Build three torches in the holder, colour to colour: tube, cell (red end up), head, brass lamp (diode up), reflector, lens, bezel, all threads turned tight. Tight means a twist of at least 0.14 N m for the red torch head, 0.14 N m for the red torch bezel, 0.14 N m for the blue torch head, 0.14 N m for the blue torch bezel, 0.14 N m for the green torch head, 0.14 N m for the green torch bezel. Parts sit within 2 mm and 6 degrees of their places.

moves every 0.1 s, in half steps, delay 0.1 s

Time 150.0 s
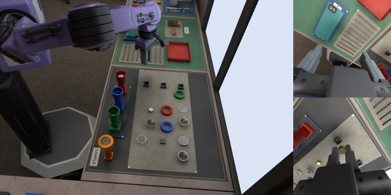C549 R504650433501600501554499584019e471566361 L501626507500600500535500406094e420549514

R431478388
R430490385
R428498384
R429502387e412594382
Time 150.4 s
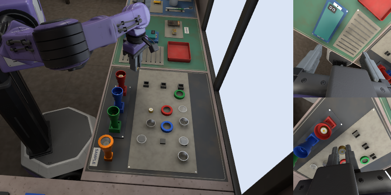C549 R494644415501600501554499584019e459567341 L501626507500600500535500406094e420549514

R432504395e413648392
R441506411e425684416
R453512431e436676450
R467512452e452628476
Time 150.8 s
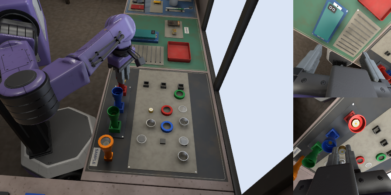C549 R483644397501600501554499584019e444588322 L500625507500600500535500406094e420549514

hold
hold
R496502495
hold
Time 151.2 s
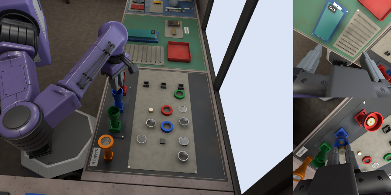C549 R479646392500600500554500584019e438604319 L501625507500600500535500406094e420549514

hold
R501508498
R500514500
R500520500
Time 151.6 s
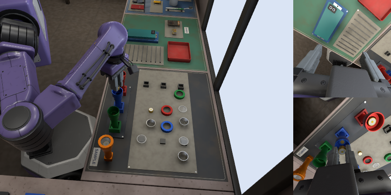C549 R479646391500600500554500584019e438605319 L501626507500600500535500406094e420549514

R500520500e496494498
R500520500e498492499
R500516500e498494499
hold
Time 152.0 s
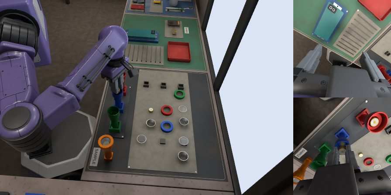C549 R479650391500600500554500584019e437604319 L501625507500600500535500406094e420548514

R500504500
R500502500
hold
hold
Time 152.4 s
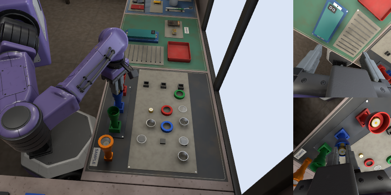C549 R479651391500600500554500584019e437604319 L501625507500600500535500406094e420549514

hold
R500500500500500500514
hold
hold
hold
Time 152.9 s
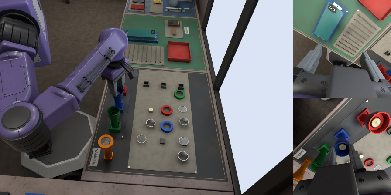C549 R479651391500600500554500584033e437604319 L501626507500600500535500406094e420549514

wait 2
R504484500500500500503
R516470500
R548468499
R582480499
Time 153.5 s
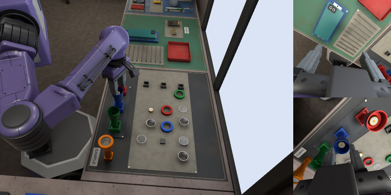C549 R480648391500600500554500584036e438603319 L501625507500600500535500406094e420549514

R610500498
R624520499
R619544498500500500500
R607568499
